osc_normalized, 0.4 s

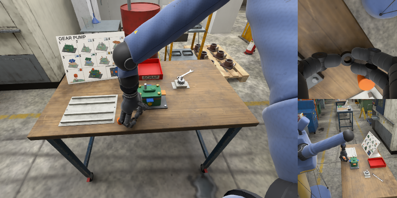R 566 -36 14, 0 0 -100, -66 75 0, 16, tips 0 -22 158, 15 16 160, -15 17 160. Base. Head -12 45. Camera 136 -21 588, 69 -15 -71, -21 -98 0

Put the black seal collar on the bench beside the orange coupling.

[0.000, 0.002, -0.055, 0.000, 0.000, 0.000, 0.98, 0.000, 0.000, 0.000, 0.000, 0.000, 0.000, 0.000, 0.000, 0.000, 0.000, 0.000, 0.000, 0.000, 0.000]
